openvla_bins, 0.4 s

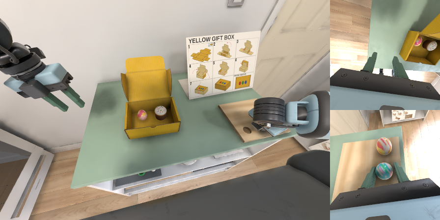R 434 66 492, 61 29 74, 37 72 -59, 49. L -296 -15 360, 14 61 78, 97 -24 1, 44. Base. Head -12 50. Camera 452, 0 -64 -77

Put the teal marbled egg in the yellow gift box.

128 128 128 128 128 128 102 128 128 128 128 128 128 103 128 128 128 128 128
